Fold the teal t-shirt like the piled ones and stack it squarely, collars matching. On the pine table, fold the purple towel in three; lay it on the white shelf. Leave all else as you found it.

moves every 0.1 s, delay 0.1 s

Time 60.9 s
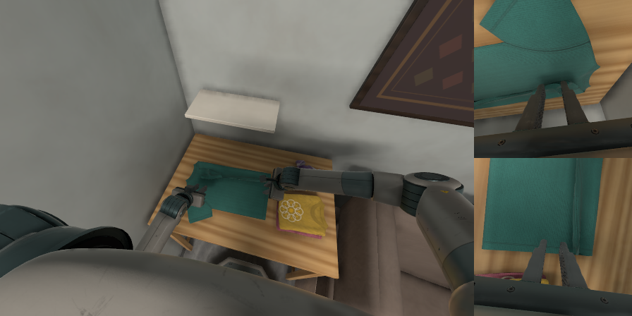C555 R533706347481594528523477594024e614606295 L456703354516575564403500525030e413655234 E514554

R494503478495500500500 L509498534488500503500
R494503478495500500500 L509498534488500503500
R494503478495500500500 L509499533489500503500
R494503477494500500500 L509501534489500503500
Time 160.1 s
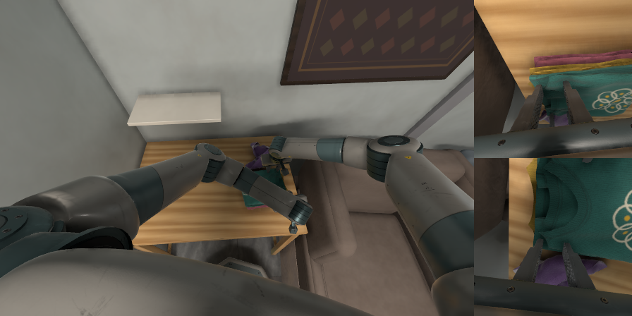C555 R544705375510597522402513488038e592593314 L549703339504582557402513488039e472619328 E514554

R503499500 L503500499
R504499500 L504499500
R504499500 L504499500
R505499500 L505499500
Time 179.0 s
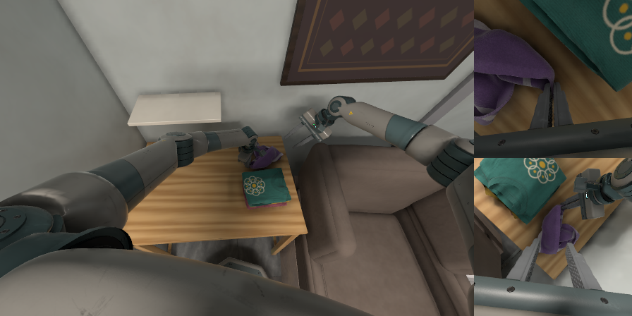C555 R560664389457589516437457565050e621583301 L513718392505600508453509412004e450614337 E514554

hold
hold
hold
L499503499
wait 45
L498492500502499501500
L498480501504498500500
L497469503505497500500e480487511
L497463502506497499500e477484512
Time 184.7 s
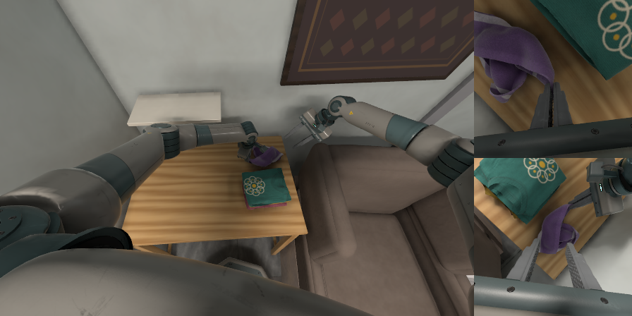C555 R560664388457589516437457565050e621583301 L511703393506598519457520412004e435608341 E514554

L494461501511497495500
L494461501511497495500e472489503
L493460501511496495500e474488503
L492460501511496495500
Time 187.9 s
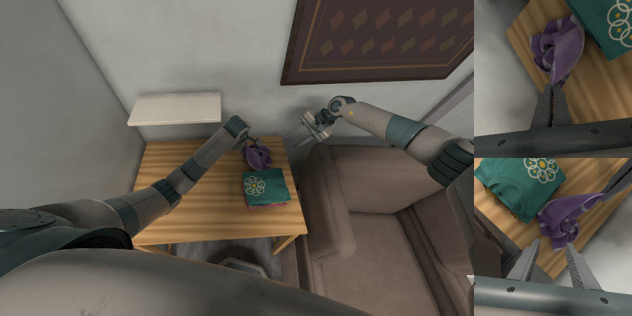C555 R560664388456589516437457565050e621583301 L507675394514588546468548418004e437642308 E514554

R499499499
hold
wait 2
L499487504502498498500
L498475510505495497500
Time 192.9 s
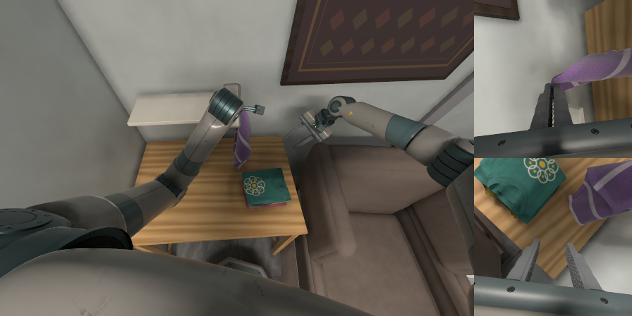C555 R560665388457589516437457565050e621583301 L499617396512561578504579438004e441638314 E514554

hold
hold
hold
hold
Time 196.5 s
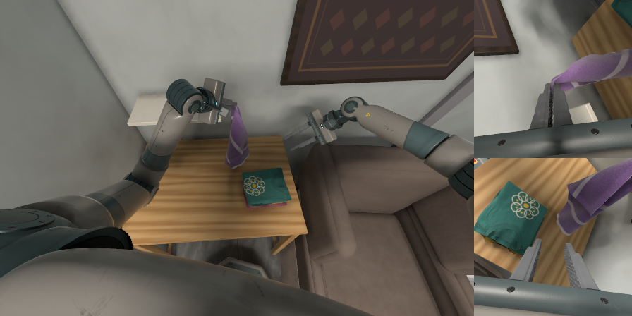C555 R552653375436576510464459583044e630585292 L494614391547561564475579444004e416635313 E514554

R484489487493506510500 L493496494500517499500
R484490488493506510496 L493496493500517499500
R484491488493506510500e501506496 L493496493500517500500
R484492490493507510500 L493497493500517500500
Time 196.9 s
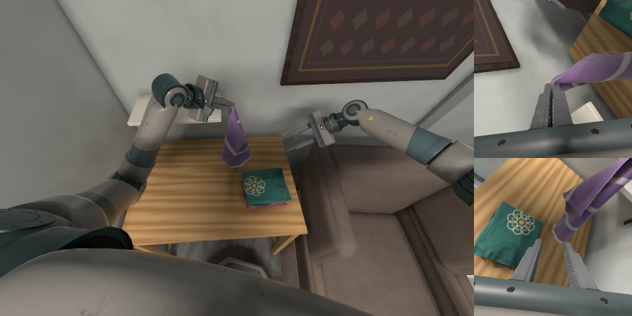C555 R548650372429570509473462588040e632586290 L493613390558560555466579449004e410633313 E514554

R483493490491508509500 L494498493500518500500
R482494490489510508500 L494498493500518500500
R480494491488511508500 L494498494500519500500
R479494491487511508500 L493498494500519500500
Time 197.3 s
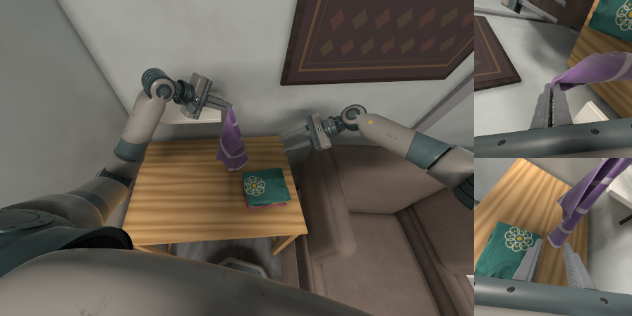C555 R542648369423563509488471595040e633588288 L490613388569561540455579458004e401628314 E514554

R477494491487511508497 L493498493500519500500
R476494491487511508500 L493497493500519499500
R474494491487511507500 L494497493500518499500
R473495491486512507500 L493497493500518500500
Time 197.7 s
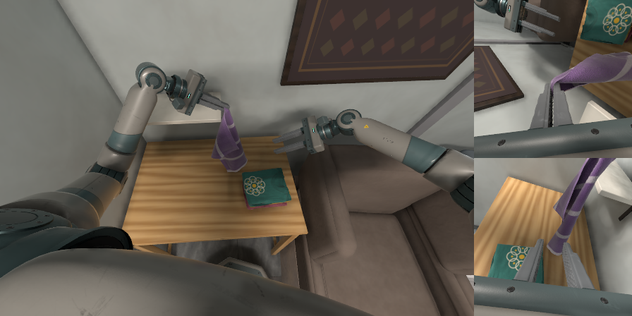C555 R534646366419558510502486599037e632590287 L488612386576560524447579469004e397624316 E514554

R471495492486512508500 L494497493500519500500
R471495492487512508500 L494497493500519500500
R469495492487511508500 L493498493500519500500
R469496493487511508497 L493498493500519500500
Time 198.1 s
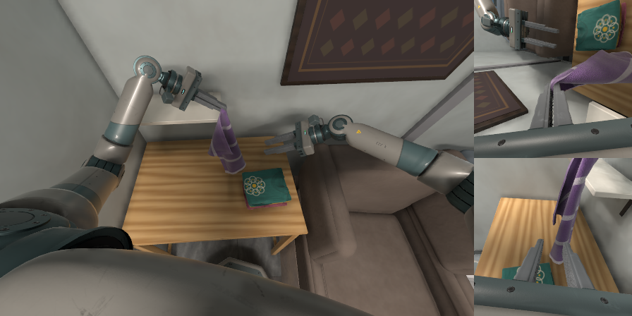C555 R524645364416552513517502599037e631592288 L486612384579561507441579481004e396620320 E514554

R467496493487512508497 L493499492500519500500
R466497494487512507500e491502509 L494498492500518500500
R465497494487512507500e489500511 L494498492500518500500
R467497495487511507500e488500512 L494498493500518500500
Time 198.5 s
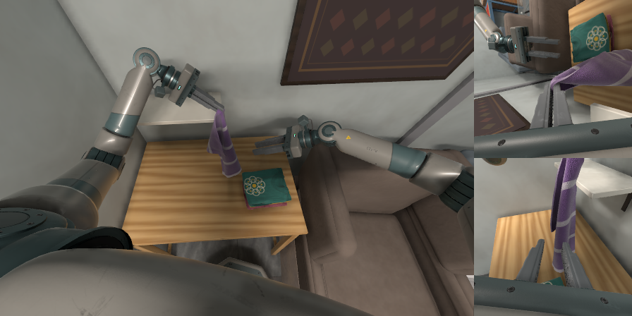C555 R512644362413547517529520594034e628592290 L484612382579560490439579494004e397616324 E514554

R477498496491508505500e490503508 L495499495500513500500
R487499497495504503500e494502505
hold
hold
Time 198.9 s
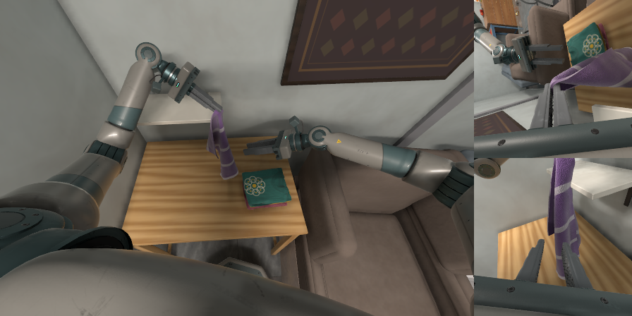C555 R506644361413545519534529589034e626592292 L482612381577560481439579501004e399613327 E514554

L501498498
hold
hold
hold
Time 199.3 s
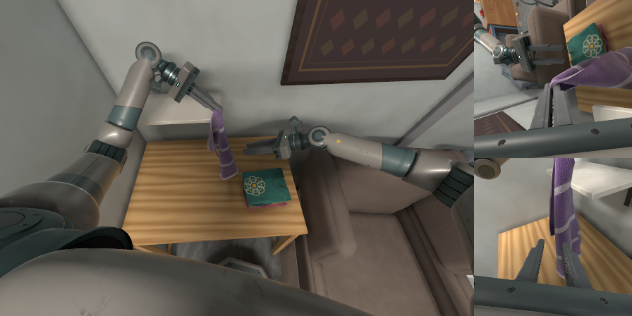C555 R506644361413545519534529590034e626592293 L482611381577560481439579501004e399613327 E514554

R501500500 L501499498
L502499498
hold
hold
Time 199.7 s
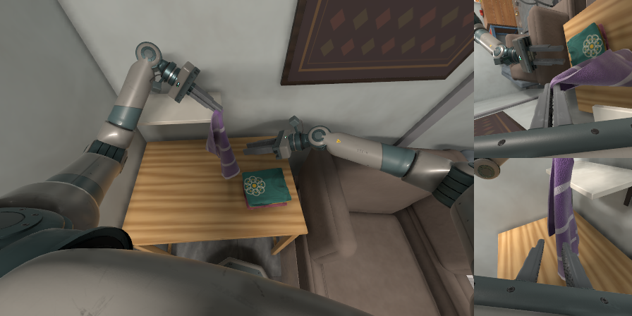C555 R507644362413545519534529590034e626592293 L483612381577560481439579501004e399614327 E514554

R501499498
hold
hold
hold
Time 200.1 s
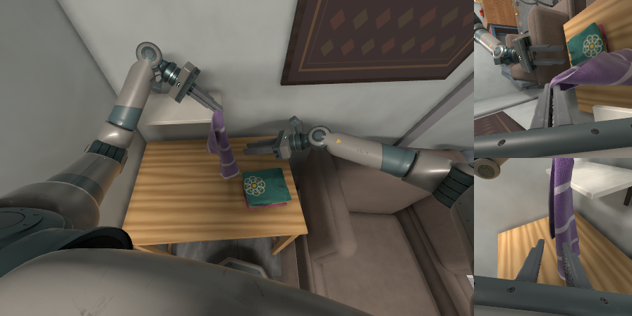C555 R507644362413545519534529590034e626592292 L483612381577560481439579501004e399614327 E514554

hold
hold
hold
hold
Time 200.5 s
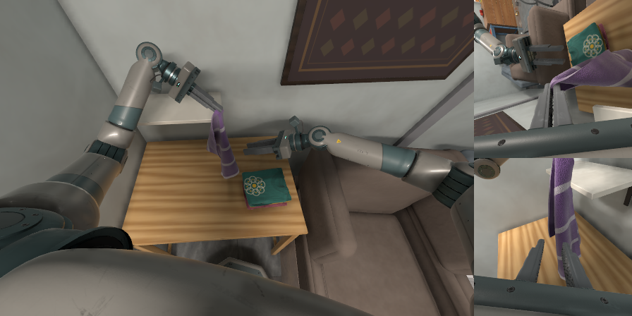C555 R507644362413545519534529590034e626592292 L483612381577560481439579501004e399614327 E514554

hold
hold
hold
hold
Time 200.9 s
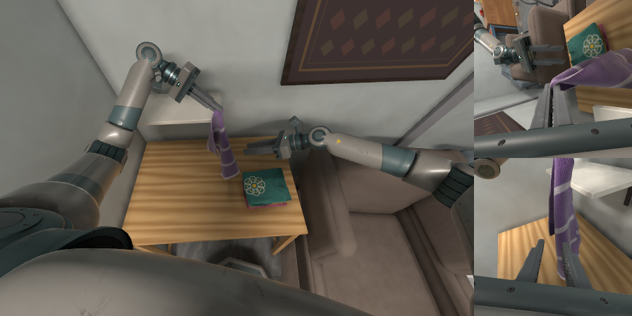C555 R507644362413545519534529590034e626592292 L483612381577560481439579501004e399614327 E514554

hold
hold
hold
hold
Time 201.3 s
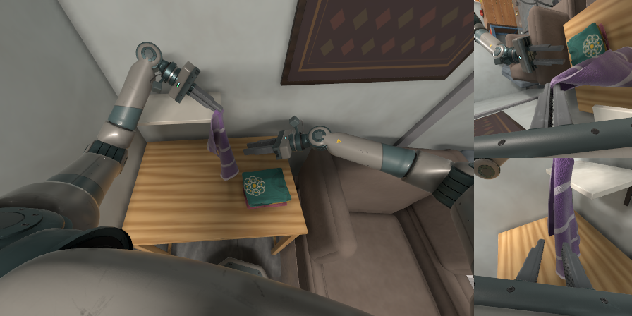C555 R507644362413545519534529590034e626592292 L483612381577560481439579501004e399614327 E514554

hold
hold
hold
hold
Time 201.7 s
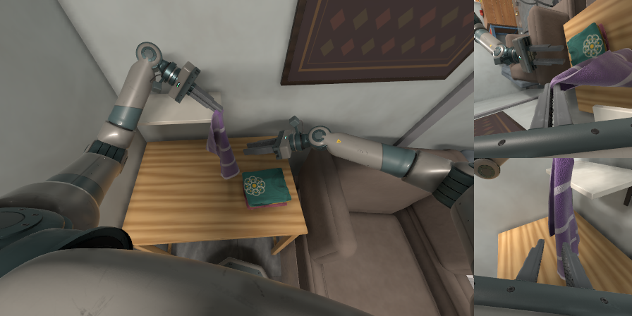C555 R507644362413545519534529590034e626592292 L483612381577560481439579501004e399614327 E514554

hold
hold
hold
hold
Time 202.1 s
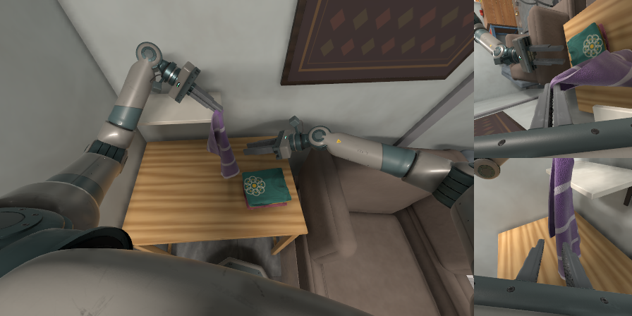C555 R507644362413545519534529590034e626592292 L483612381577560481439579501004e399614327 E514554

hold
hold
hold
hold
hold
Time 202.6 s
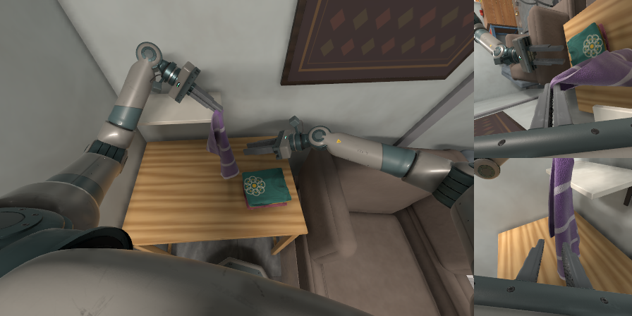C555 R507644362413545519534529590034e626592292 L483612381577560481439579501004e399614327 E514554

hold
hold
hold
hold
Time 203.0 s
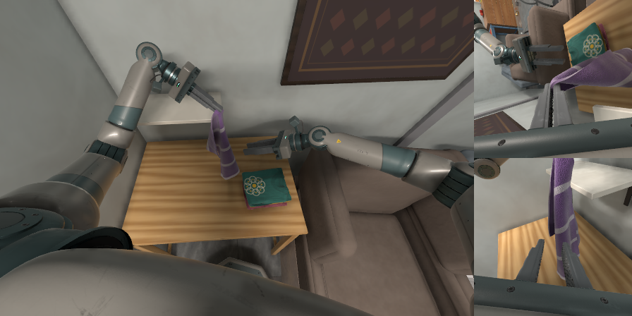C555 R507644362413545519534529590034e626592292 L483612381577560481439579501004e399614327 E514554

hold
hold
R500500499502499500500 L500499498501497500500
R499502498504499500500 L500499498501494500500
R498504498507499500500 L500499498500491500500
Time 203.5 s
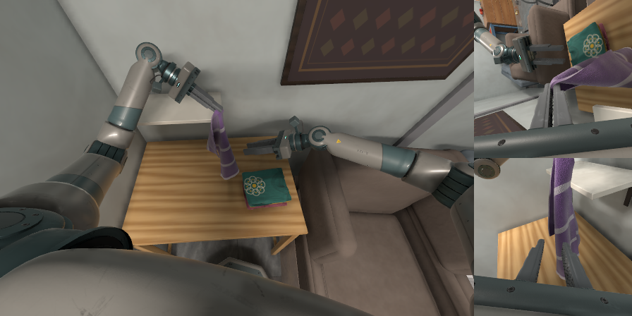C555 R507644362412544519533527590034e626593292 L483612381578561483439579499004e398614326 E514554

R498504498508498500500 L500498499500489500500
R498505498509498500500 L500499499500487500500
R498506498510498500500 L501498499500486500500
R498507497510498500500 L501499498500485500500
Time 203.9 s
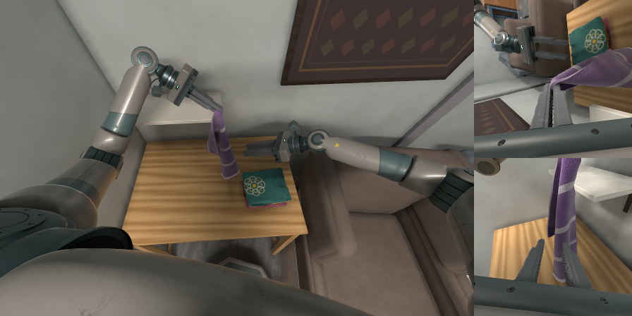C555 R506646361412542522531518593034e626597290 L483612381579561494439579491004e395617322 E514554

R498507498511497500500 L500498498500484500500
R498507498511497500500 L500499498500483500500
R497508498512497499497 L500499499500483500500
R497508498512498499500 L501499499500483499500
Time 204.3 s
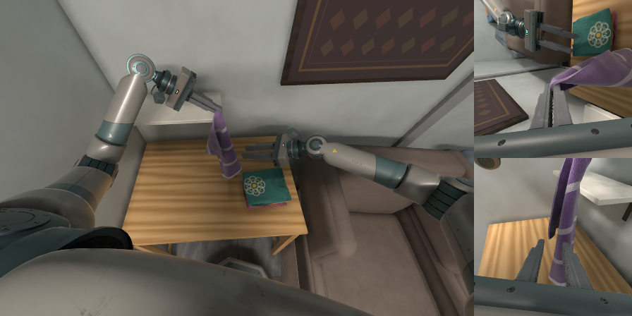C555 R505649361411540523529508596034e625601288 L483612381579561507441579481003e392619318 E514554

R498507498512498499500 L501499499500483499500
R498507498511497500500 L501498498500483500500
R498506498511497500500 L501498498500484500500
R498507497510497500500 L500498498500485500500
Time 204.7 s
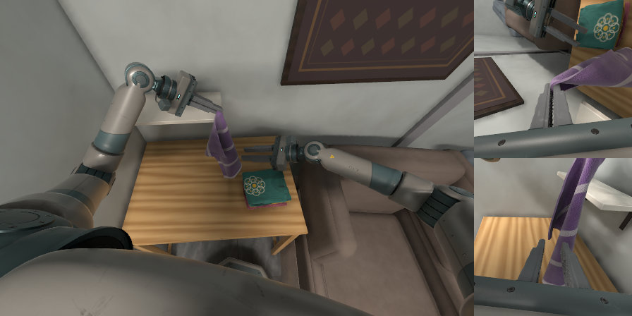C555 R504652361411537526525493597031e623608285 L483612381576561525447579468003e390623312 E514554

R498506498509498500500 L500499499500487500500
R498505498508498500500 L500499499500488500500
R498504498507499500500 L500499499501490500500
hold
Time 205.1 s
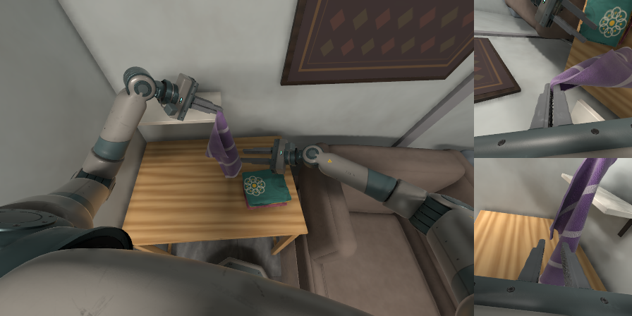C555 R503654361410535527523483596031e622613282 L483612381571561535452579461003e390625310 E514554

hold
L501498499500499500500
hold
hold
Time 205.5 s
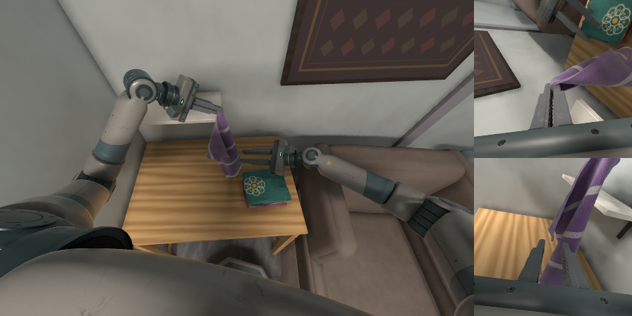C555 R503654361410534528523482596031e621614281 L483611381570560537453579460003e390626309 E514554

L500499498
hold
hold
hold
hold
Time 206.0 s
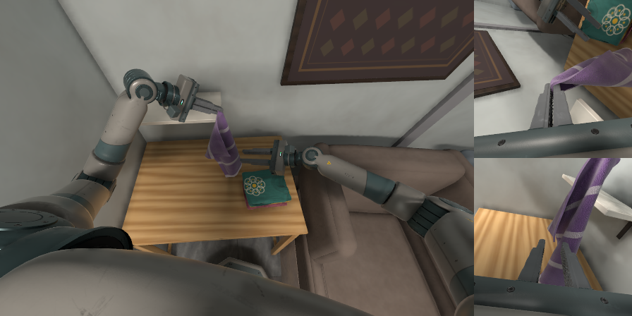C555 R503654361410534528523482596031e621614281 L483611381570560537453579460003e390626309 E514554

hold
hold
hold
hold
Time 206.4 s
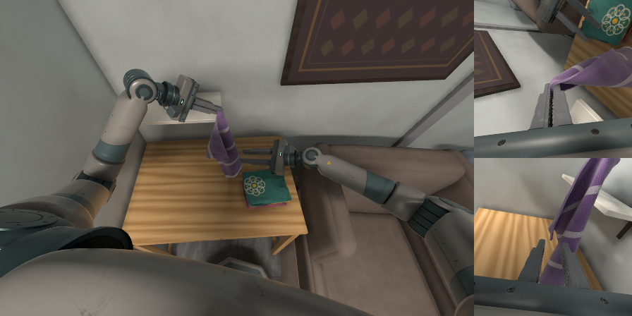C555 R503654361410534528523482596031e621614281 L483611381570560537453579460003e390626309 E514554

hold
hold
hold
R491502501500500500495
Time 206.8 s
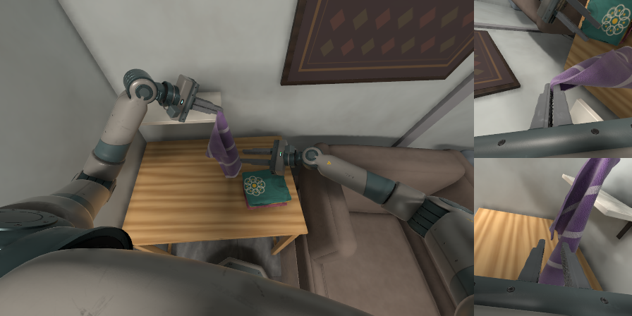C555 R503654361410534528523482596031e621614281 L483611381570561537453579460003e390626309 E514554

R481506503500500500491
R474508505
R474509505
R475508505
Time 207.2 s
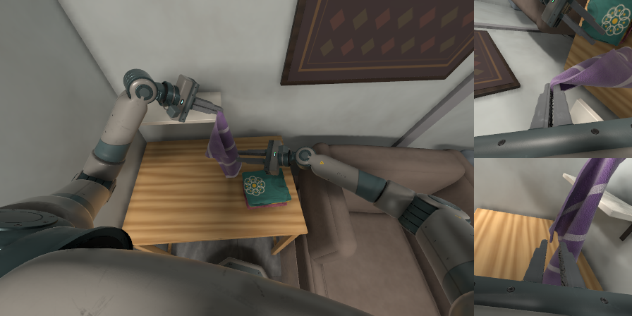C555 R496657362410534528523482596022e616615285 L483612381570561537453579460003e390626309 E514554

R478507505
R479507504
R480506504
R481506504
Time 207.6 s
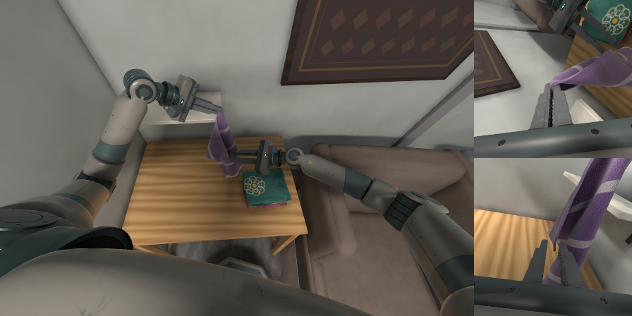C555 R489660364410534528523482596022e610618288 L483611381570561537453579460003e390626309 E514554

R482505504
R484506504
R486504504
R491503503
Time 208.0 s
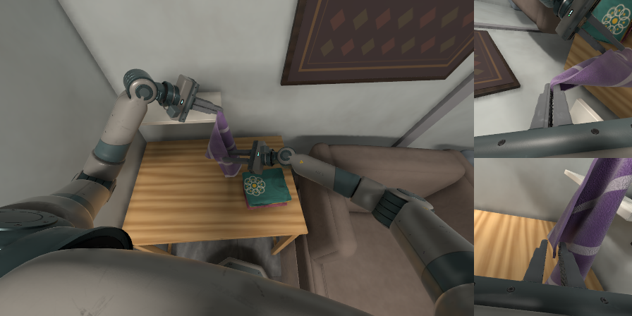C555 R483662366410534528523482596022e604619290 L483612381570560537453579460003e390626309 E514554

hold
hold
hold
hold
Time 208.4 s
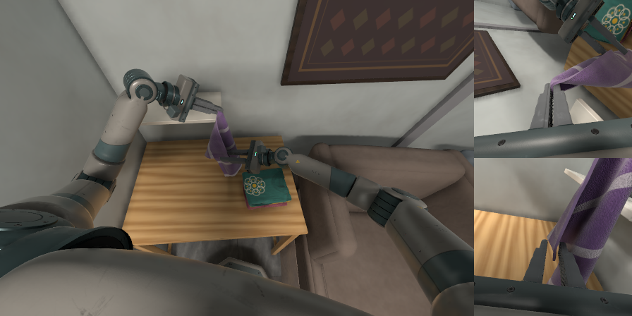C555 R482662367410534528523482596022e603620291 L483611381570560537453579460003e390626309 E514554

hold
hold
hold
hold
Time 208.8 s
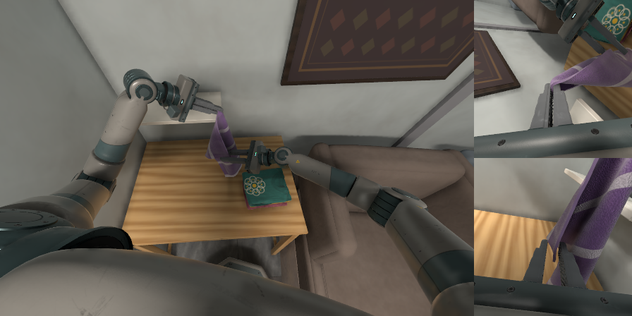C555 R482662367410534528523482596022e603619291 L483611381570560537453579460003e390626309 E514554

hold
hold
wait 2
R501499498500500500478
hold
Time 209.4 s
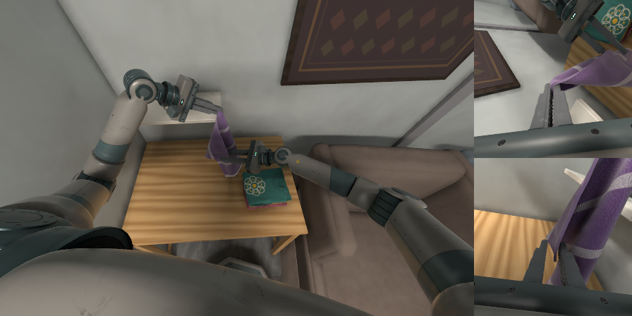C555 R482662367410534528523482596008e603619291 L483611381570560537453579460003e390626309 E514554

hold
hold
hold
hold
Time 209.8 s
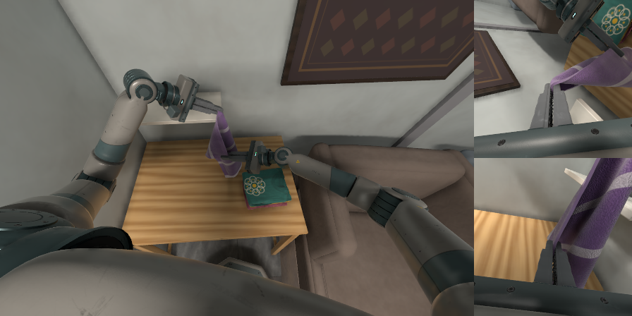C555 R482662367410534528523482596003e603619291 L483611381570560537453579460003e390626309 E514554

hold
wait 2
R510495503501501497500 L500498499500496500500
R519492507501501493500e516471515 L500497499500493500500
R527489511502502490500e521457522 L500496498500491500500
